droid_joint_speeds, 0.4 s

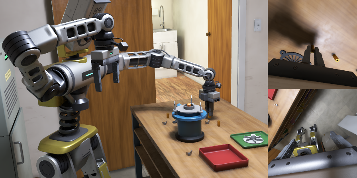R joints 144 48 -104 119 -46 97 -111, 295 -171 1224, 0 0 -100, 0 -100 0, 110. L joints 85 63 -106 56 -80 72 47, 473 534 899, 0 -1 -100, 82 -57 0, 12. Torso joints 461. Base. Camera 894 -1154 1497, -44 86 -25, 90 44 -6

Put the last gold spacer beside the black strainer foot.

[0.00, 0.00, 0.00, 0.00, 0.00, 0.00, 0.00, 0.00, -0.08, -0.05, -0.01, -0.06, 0.01, -0.06, -0.01, 1.00, 0.000, 0.000, 0.000, 0.000]
